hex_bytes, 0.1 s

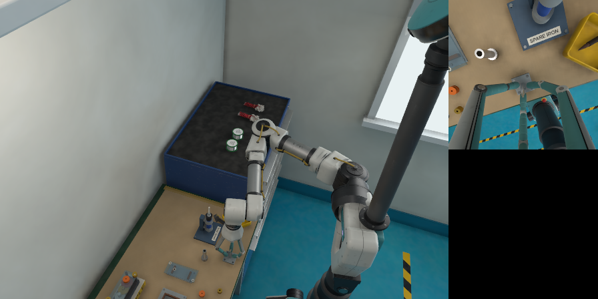R 75 1303 758, 0 100 0, 94 0 34, 19, tips 0 -17 199, 13 8 199, -13 8 199. Camera 1340, 3 69 73, 100 -4 0

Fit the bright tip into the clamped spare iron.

800800800800800800F018008117FE7EB7F77FE800800800
